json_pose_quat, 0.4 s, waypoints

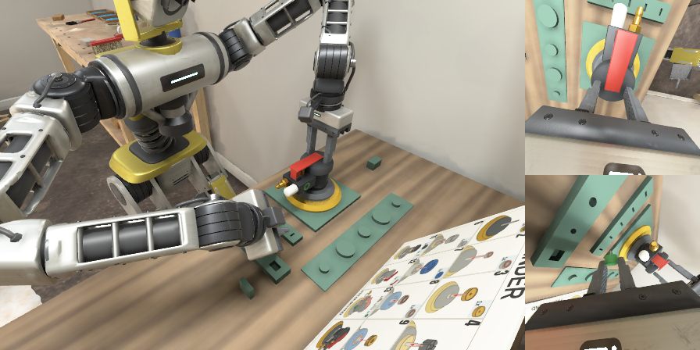R 424 -55 856, -1 75 -66, -73 44 52, 20. L 395 137 914, 0 0 -100, -98 20 0, 42. Base. Camera 639 -371 1289, -50 60 -63, 78 63 -1
{"right": {"position": [0.424, -0.055, 0.856], "rotation": [0.161, -0.365, 0.834, 0.381], "gripper": 0.020}, "left": {"position": [0.395, 0.137, 0.914], "rotation": [0.000, -0.634, 0.773, -0.001], "gripper": 0.042}, "base": [0.000, 0.000, 0.000]}

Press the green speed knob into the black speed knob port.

{"right": {"position": [0.437, -0.014, 0.865], "rotation": [-0.029, -0.242, 0.845, 0.475], "gripper": 0.010}, "left": {"position": [0.395, 0.137, 0.907], "rotation": [0.001, -0.635, 0.773, -0.001]}}
